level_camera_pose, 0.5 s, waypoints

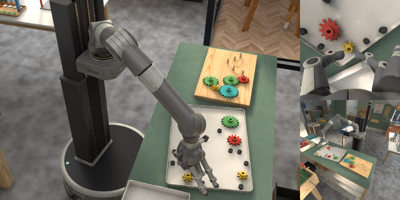R 161 1297 974, 2 100 -3, 62 -4 -78, 28, tips 0 -27 158, 30 125 157, 0 24 160, -30 124 157. Base. Camera 1350, 0 67 74, 100 0 0
R540824493502600497562496422028t500500500i500500500m500500500r500500500 B500500500

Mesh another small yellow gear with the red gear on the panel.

R540832494502600497563496422028t500501500m500499500
